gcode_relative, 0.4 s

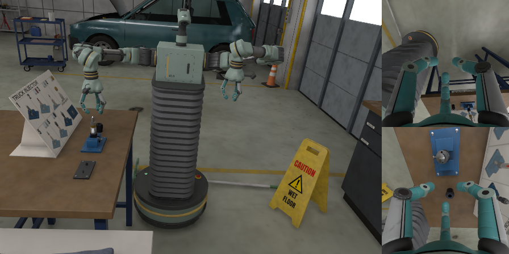R 537 -377 152, 5 7 -100, -53 -84 -9, 50, tips 0 -33 147, 28 16 146, -28 16 146. L 417 271 224, 0 0 -100, 89 45 0, 33, tips 0 24 146, 21 -12 147, -22 -13 147. Base. Camera 1850 2 711, -90 5 -42, 2 100 8

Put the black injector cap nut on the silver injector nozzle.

T1 G91 G1 X-51.6 Y-5.2 Z-56.3 A-3.1 B1.6 C0.0 S49.8
T2 G91 G1 X0.1 Y-0.4 Z0.1 A0.0 B0.0 C0.0 S33.7
